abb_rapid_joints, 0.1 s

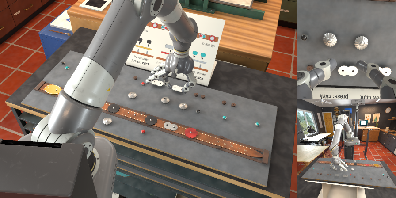R joints 35 43 7 95 -20 50 -110, 567 -292 82, -1 0 -100, 31 95 0, 41, tips 0 -33 176, 30 125 156, 0 31 178, -30 124 157. Torso joints 830. Base. Camera -344 -231 958, 69 5 -73, 7 -100 1
MoveAbsJ [34.9,43.1,6.7,94.6,-20.0,50.3,-110.2], vmax, fine, tool0;
g_MoveTo 40.6;
Set_thumb [0.0,-33.0,175.8];
Set_index [30.3,125.0,156.5];
Set_middle [0.0,30.9,178.2];
Set_ring [-30.3,124.5,156.6];
Set_torso [829.7];
Set_base [0.0,0.0,0.0];

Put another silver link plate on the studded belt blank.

MoveAbsJ [33.2,47.6,6.4,87.4,-20.6,52.9,-110.2], vmax, fine, tool0;
g_MoveTo 41.0;
Set_thumb [0.0,-33.1,175.7];
Set_index [30.3,124.7,156.4];
Set_ring [-30.3,124.3,157.0];
